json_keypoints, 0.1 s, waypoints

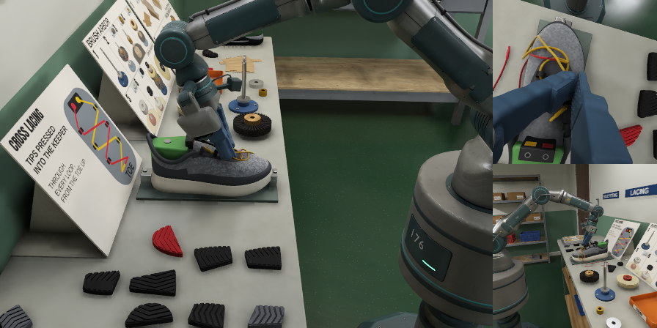R 576 -195 960, -35 17 -92, 40 92 2, 0. Base. Camera 849 650 1502, -29 -79 -54, -94 34 2
{"arm": {"points": [618.2, -215.2, 1070.5, 572.2, -204.1, 959.8, 580.2, -185.6, 960.1]}, "base": [0.0, 0.0, 0.000]}

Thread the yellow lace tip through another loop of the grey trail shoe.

{"arm": {"points": [617.8, -214.3, 1071.0, 571.5, -204.0, 960.3, 579.5, -185.7, 960.5]}, "base": [-0.1, 0.0, 0.000]}
